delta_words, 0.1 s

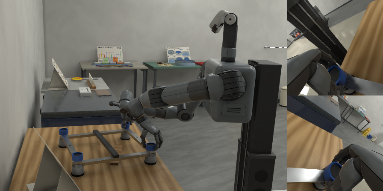R -97 618 1922, -1 100 0, 11 0 99, 48, tips 16 15 124, 27 79 125, 6 80 125, -15 72 121. L 54 621 1575, 1 100 0, -93 0 38, 47, tips 17 -14 123, 26 -78 124, 6 -78 125, -15 -72 121. Base. Camera 712, 1 22 98, 100 -3 0

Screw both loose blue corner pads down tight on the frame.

R right 1 ccw 20 open 4t500497500i500502500m500502500r500502500 L right 1 near 1 ccw 19 open 4t500502500i500497500m500498500r500498500 B500500500
